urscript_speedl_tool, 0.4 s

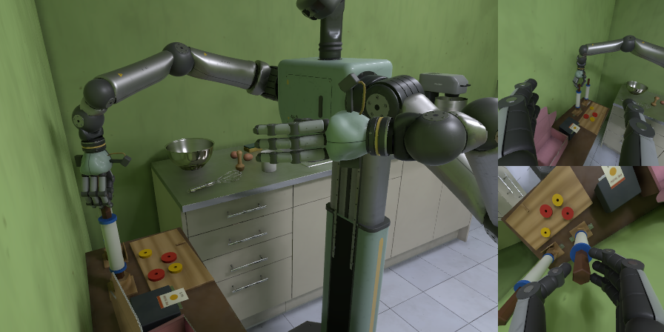R -423 413 873, 0 100 0, -5 0 -100, 32, tips 0 -24 145, 23 21 146, 0 25 147, -23 20 146. L 57 159 585, -86 7 51, 51 0 86, 126, tips 0 76 145, 23 -74 147, 0 -74 147, -23 -74 147. Base. Camera 728, -1 35 94, 100 4 0

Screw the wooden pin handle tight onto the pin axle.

speedl(in_tool([-0.001, 0.000, 0.000, 0.00, 0.00, -2.11]), a=5) # right
rq_move(191) # right
set_thumb([0.000, 0.000, 0.000]) # right
set_index([0.000, 0.000, 0.000]) # right
set_middle([0.000, -0.002, 0.000]) # right
set_ring([0.000, 0.003, 0.001]) # right
speedl(in_tool([0.000, 0.000, 0.000, 0.00, 0.00, 0.00]), a=5) # left
rq_move(0) # left
set_thumb([0.000, 0.000, 0.000]) # left
set_index([0.000, 0.000, 0.000]) # left
set_middle([0.000, 0.000, 0.000]) # left
set_ring([0.000, 0.000, 0.000]) # left
set_base([0.000, 0.000, 0.000])
